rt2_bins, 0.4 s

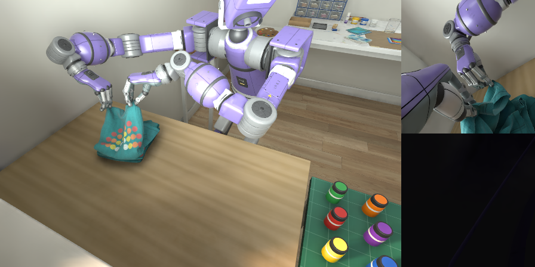R 568 -282 920, 10 8 -99, -39 92 3, 0, tips 13 46 124, 23 56 127, 3 44 123, -13 46 122. L 525 -172 961, 47 -23 -85, -51 72 -47, 0, tips 16 -36 125, 22 -51 126, 9 -51 127, -13 -47 122. Base. Camera 897 420 1404, -58 -45 -67, -61 79 -1

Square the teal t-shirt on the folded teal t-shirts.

0 121 124 121 129 126 129 255 128 128 128 128 128 128 128 128 128 128 128 128 117 121 113 128 128 126 255 128 128 128 128 128 128 128 128 128 128 128 128 128 128 128
